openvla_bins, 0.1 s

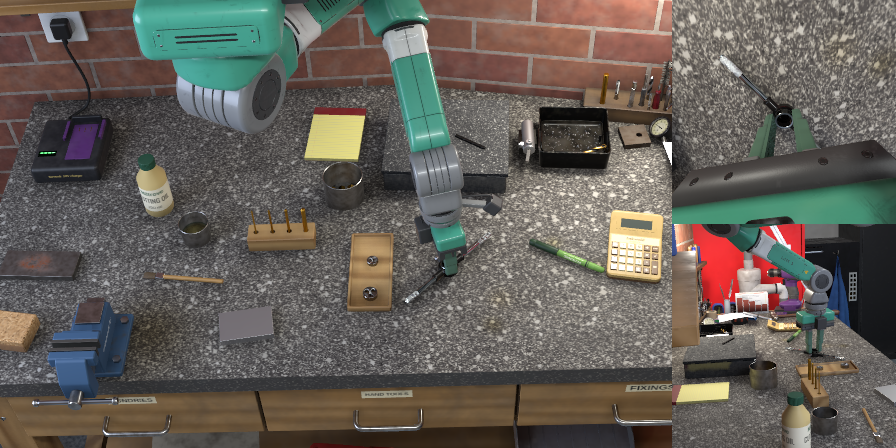R 193 63 1759, 17 65 74, 20 71 -67, 24. Base. Camera 1372, -8 -68 -73

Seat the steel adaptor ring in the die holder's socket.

128 128 129 128 127 129 16 128 128 128
